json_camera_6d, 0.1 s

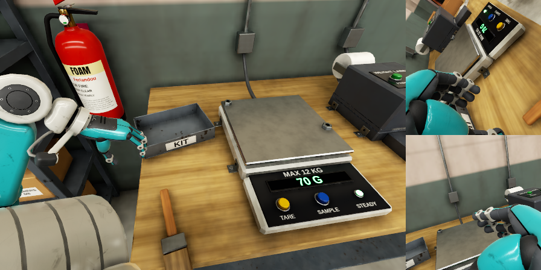R 246 67 152, -73 -16 66, 55 -71 44, 63, tips 10 -8 81, 14 69 82, 3 70 83, -8 70 80, -19 69 68. L -136 40 344, 11 73 67, -94 29 -17, 38, tips 10 -7 82, 14 -55 83, 3 -55 83, -8 -55 80, -19 -57 73. Head 46 42. Camera 453, 0 -74 -68
{"right": {"position": [0.246, 0.067, 0.152], "rotation": [-0.399, -0.684, -0.610, 0.549, -0.711, 0.438], "gripper": 0.063, "thumb": [0.010, -0.008, 0.081], "index": [0.014, 0.069, 0.082], "middle": [0.003, 0.070, 0.083], "ring": [-0.008, 0.070, 0.080], "little": [-0.019, 0.069, 0.068]}, "left": {"position": [-0.136, 0.040, 0.344], "rotation": [0.322, 0.615, -0.720, -0.941, 0.292, -0.171], "gripper": 0.038, "thumb": [0.010, -0.007, 0.082], "index": [0.014, -0.055, 0.083], "middle": [0.003, -0.055, 0.083], "ring": [-0.008, -0.055, 0.080], "little": [-0.019, -0.057, 0.073]}, "head": [0.800, 0.742]}

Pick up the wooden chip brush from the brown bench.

{"right": {"position": [0.247, 0.084, 0.168], "rotation": [-0.400, -0.684, -0.611, 0.549, -0.712, 0.438], "gripper": 0.063, "thumb": [0.010, -0.008, 0.081], "index": [0.014, 0.069, 0.082], "middle": [0.003, 0.070, 0.083], "ring": [-0.008, 0.070, 0.080], "little": [-0.019, 0.069, 0.068]}, "left": {"position": [-0.135, 0.057, 0.359], "rotation": [0.322, 0.614, -0.720, -0.941, 0.292, -0.171], "gripper": 0.037, "thumb": [0.010, -0.007, 0.082], "index": [0.014, -0.055, 0.083], "middle": [0.003, -0.054, 0.082], "ring": [-0.008, -0.055, 0.080], "little": [-0.019, -0.057, 0.072]}, "head": [0.800, 0.742]}
